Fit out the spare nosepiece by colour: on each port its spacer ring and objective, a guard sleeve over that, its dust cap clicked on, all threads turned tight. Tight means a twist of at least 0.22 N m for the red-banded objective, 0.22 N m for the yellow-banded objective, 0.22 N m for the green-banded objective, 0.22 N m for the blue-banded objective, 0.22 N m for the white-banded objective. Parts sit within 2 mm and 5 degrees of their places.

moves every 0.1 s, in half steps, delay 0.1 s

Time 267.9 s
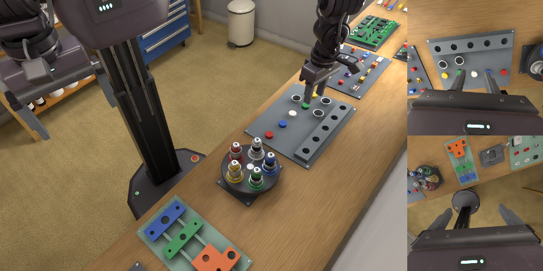C549 R437585335500600500417500444110e363503346 L568653410500600500419500442043e555554476

L535524530
L523546521
L511562513
L505568505e507516469
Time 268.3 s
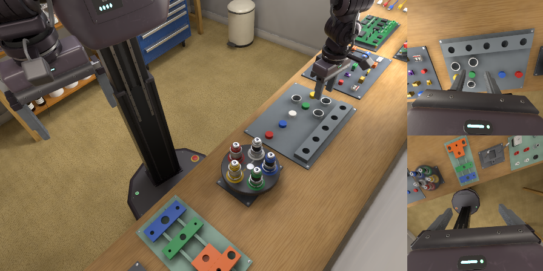C549 R437585335500600500417500444110e363503346 L577659417500600500419500442043e554555479

L499564502
L498548499
L497532503
L498516501
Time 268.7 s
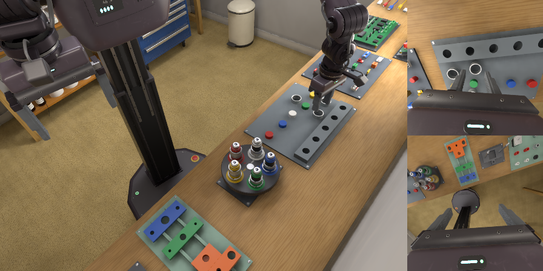C549 R437585335500600500417500445110e363503347 L578673418500600500419500442043e555559474

L496506501
hold
hold
hold
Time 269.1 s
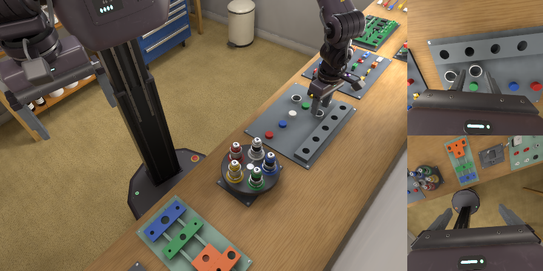C549 R437585335500600500417500444110e363503347 L578675418500600500419500442043e555560473

hold
hold
L496496499
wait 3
L496516501
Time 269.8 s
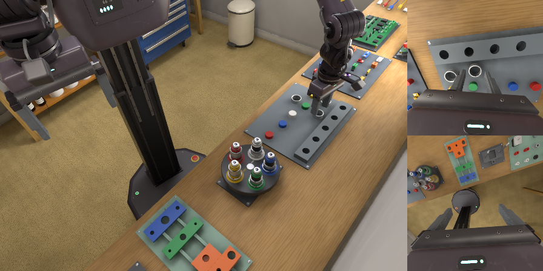C549 R437585335500600500417500444110e363503347 L578675418500600500419500442043e555560473

L496532501
L498530501
L498520499
hold
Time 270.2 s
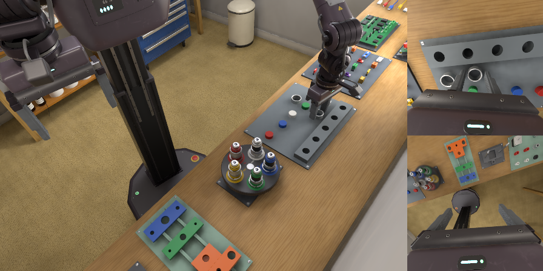C549 R437585335500600500417500444110e363503347 L577681418500600500419500442043e555562470

hold
L498498501500500500460
L498498501500500500460
L498498501500500500460
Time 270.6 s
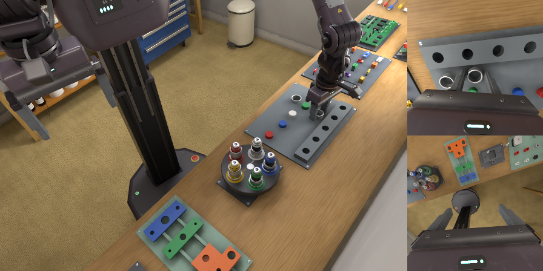C549 R437585335500600500417500444110e363503347 L577682418500600500419500442043e555563470

hold
L498498499500500500490
L498498499500500500490
L498498501500500500490
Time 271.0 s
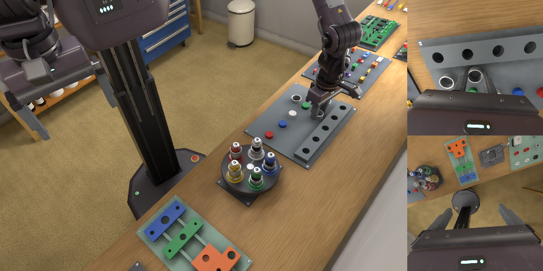C549 R437585335500600500417500444110e363503347 L577682417499600500419500442032e555563470

L498498501
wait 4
L496488501
L494472498
L489444489
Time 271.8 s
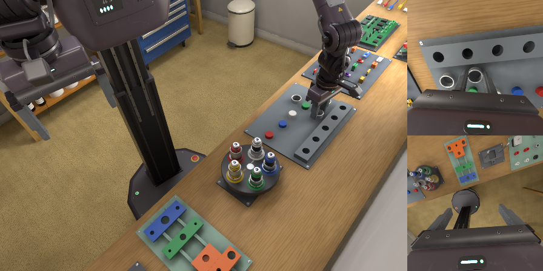C549 R437585335500600500417500444110e363503347 L577680418499600500419500442032e555563470

L477420479
L464412465e501470502
L455414452e503474488
L446424440e505480472
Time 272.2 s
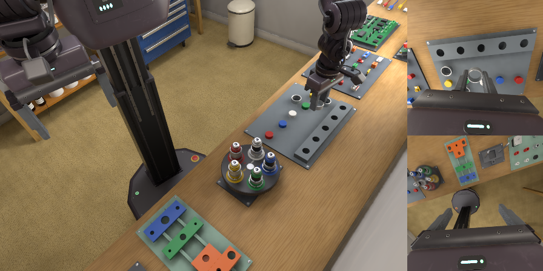C549 R437584335500600500417500444110e363503347 L572663411500600500419499442032e555557474

L439438436e507486458
L434456430
L429474425
L426488422
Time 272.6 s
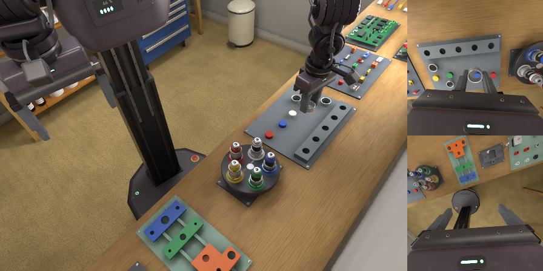C549 R437585335500600500417500445110e363504347 L558651396500600500419500442032e556554466

L424498421
L427500420
L426498422
L426498422498500499500e475504408
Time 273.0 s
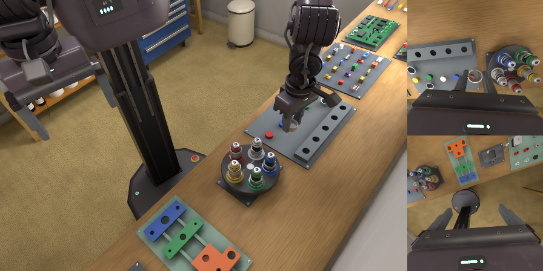C549 R437585335500600500417500444110e363504347 L542651378499600500419500442032e555555448

L427498424
L433498428
L437500433
L447498444
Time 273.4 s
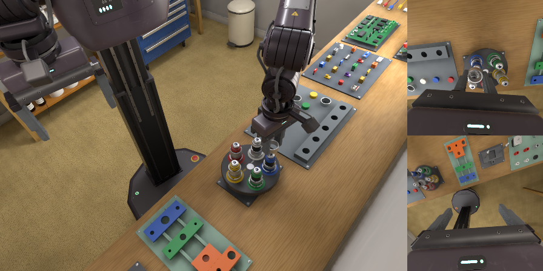C549 R436585334500600500417500444110e363503347 L527651361500600500419500442032e549557429

L458498457
L469498469
L479498480
L490500491
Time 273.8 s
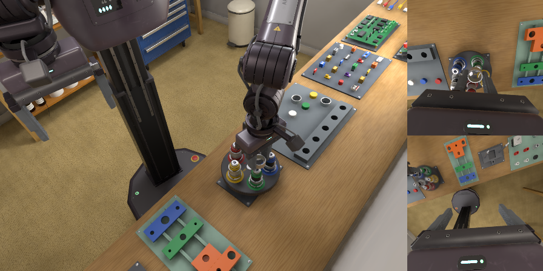C549 R436585334500600500417500444110e363503347 L518651351500600500419500442032e542558418

L497504497
L499518502e492500490
L499528504e492508492
L499524502
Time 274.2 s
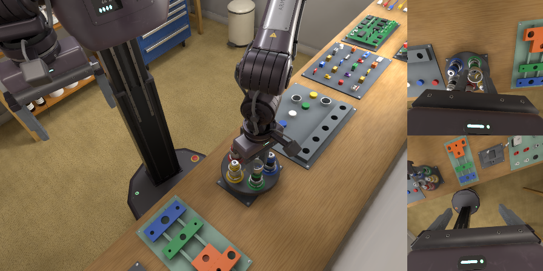C549 R436585334500600500417500444110e363503347 L517654350500600500419500442032e540559416

L499514502
L501506504
hold
hold
